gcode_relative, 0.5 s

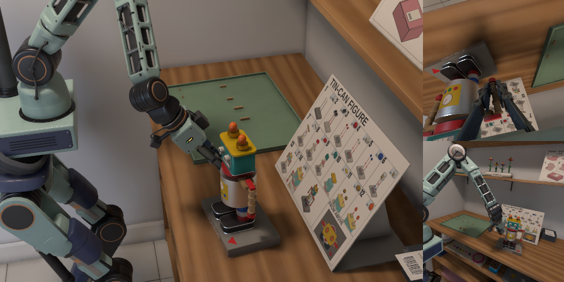R 458 -302 118, 60 1 -80, -2 100 0, 18. Base. Camera 222 -1551 1012, 14 83 -54, 98 -18 -4

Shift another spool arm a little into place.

G91 G1 X-2.8 Y-0.2 Z1.4 A-0.1 B0.0 C6.5 S0.0
